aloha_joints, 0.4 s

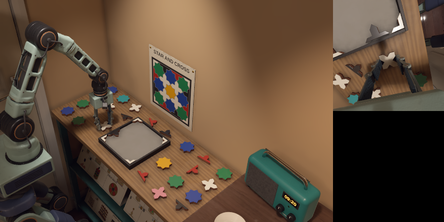R joints -5 25 -1 121 1 34 100, 437 32 29, 0 0 -100, -99 11 0, 50. Torso joints 314. Base. Camera -299 -1237 1241, 52 58 -62, 75 -67 0
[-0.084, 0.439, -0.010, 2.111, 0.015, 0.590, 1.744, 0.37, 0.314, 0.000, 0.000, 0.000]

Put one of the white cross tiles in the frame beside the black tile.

[-0.085, 0.424, -0.010, 2.111, 0.015, 0.605, 1.744, 0.29, 0.314, 0.000, 0.000, 0.000]
